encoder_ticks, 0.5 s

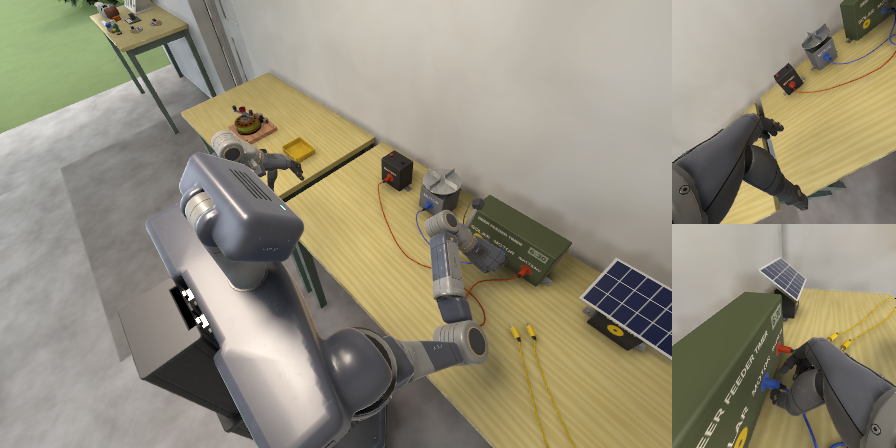R joints 8 57 -62 67 -3 -103 141, 649 -156 65, 61 -2 -79, -3 -100 0, 15, tips 16 26 124, 15 68 125, 6 43 72, -10 41 64, -22 39 57. L joints -76 -66 140 125 88 -107 8, 288 394 229, 0 0 -100, -100 0 0, 96, tips 15 12 123, 21 -106 124, 4 -106 125, -13 -107 122, -28 -104 102. Torso joints 571. Base. Camera 19 -343 925, 32 55 -77, 78 -61 -12
2144,2698,1344,2807,2014,880,3656,15,16,26,124,15,68,125,6,43,72,-10,41,64,-22,39,57,1188,1297,3636,3470,3055,831,2137,96,15,12,123,21,-106,124,4,-106,125,-13,-107,122,-28,-104,102,571,0,0,2048

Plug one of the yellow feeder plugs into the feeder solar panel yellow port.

2576,2579,1215,3187,2061,1056,3349,15,15,26,124,15,68,126,6,43,73,-10,40,66,-21,39,59,1187,1297,3636,3469,3055,831,2136,96,15,12,123,21,-106,124,4,-106,125,-13,-107,122,-28,-104,102,571,0,0,2048
